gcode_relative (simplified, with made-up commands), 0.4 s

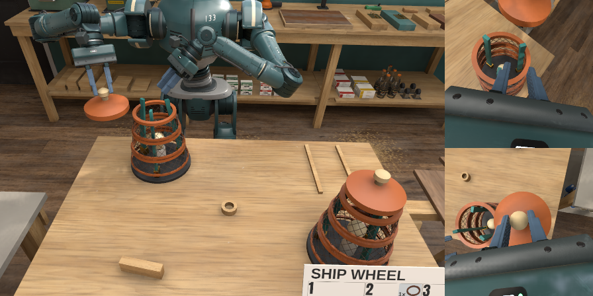R 481 -234 312, 48 20 -85, 38 -92 0, 31. L 386 -78 275, 34 -65 -68, -88 -47 0, 30. Base. Camera 1286 109 766, -77 1 -63, -1 100 2

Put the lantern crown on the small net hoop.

T1 G91 G1 X-16.4 Y19.7 Z23.1 A0.2 B0.0 C5.8 S0.0
T2 G91 G1 X40.5 Y79.3 Z42.6 A-1.4 B-1.0 C18.8 S30.3
